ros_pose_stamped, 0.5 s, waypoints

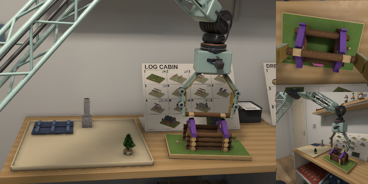R 514 -753 953, 0 1 -100, 17 99 1, 161. Base. Camera -664 -278 1355, 95 -17 -25, -17 -98 3
pose: {position: {x: 0.5138, y: -0.7526, z: 0.9531}, orientation: {x: 0.085, y: 0.996, z: 0.004, w: 0.001}}
gripper: {position: 0.1610}
base: {forward: 0.0000, left: 0.0000, turn_left: 0.000}

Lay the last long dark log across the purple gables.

pose: {position: {x: 0.5127, y: -0.7568, z: 0.9482}, orientation: {x: 0.084, y: 0.996, z: -0.002, w: 0.001}}
gripper: {position: 0.1548}
base: {forward: 0.0000, left: -0.0005, turn_left: 0.000}
